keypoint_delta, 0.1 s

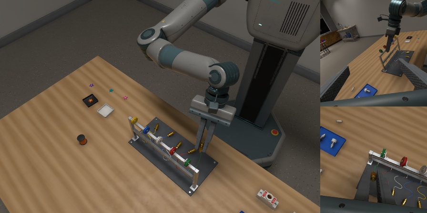R 99 722 381, -20 91 -38, -88 0 47, 15. L 441 581 295, -96 27 -1, 4 18 98, 128. Camera 927, -4 79 61, 100 5 0

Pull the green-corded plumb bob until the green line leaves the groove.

R508575522487486480512486462 L500500500499501499500500499
